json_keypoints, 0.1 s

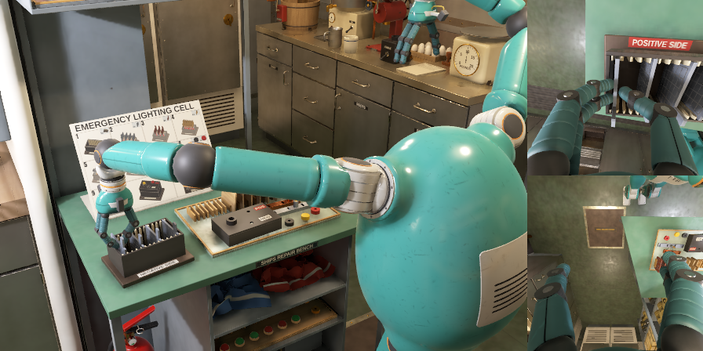R 328 -271 457, 0 0 -100, 0 100 0, 126, tips 0 -75 146, 12 74 147, -12 74 147. L 446 619 94, -1 6 -100, 4 -100 -6, 6, tips 0 14 144, 12 -9 145, -12 -9 145. Base. Camera -717 938 843, 75 -49 -45, -55 -84 -1
{"right": {"points": [328.6, -271.5, 576.7, 328.3, -344.4, 456.6, 328.4, -198.3, 456.8], "thumb": [0.0, -74.9, 145.6], "index": [11.5, 73.6, 146.7], "middle": [-11.5, 73.6, 146.7]}, "left": {"points": [447.0, 611.6, 213.6, 446.4, 606.2, 93.0, 445.3, 632.1, 94.6], "thumb": [0.0, 14.1, 144.4], "index": [11.5, -8.9, 144.5], "middle": [-11.5, -9.0, 144.7]}, "base": [0.0, 0.0, 0.000]}

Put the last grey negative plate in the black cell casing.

{"right": {"points": [328.7, -270.7, 577.0, 328.4, -343.7, 457.0, 328.6, -197.6, 457.1]}, "left": {"points": [446.9, 613.8, 220.6, 446.3, 606.2, 99.8, 445.0, 636.6, 101.8], "thumb": [0.0, 12.8, 144.4], "index": [11.5, -14.9, 146.5], "middle": [-11.5, -15.0, 146.7]}}
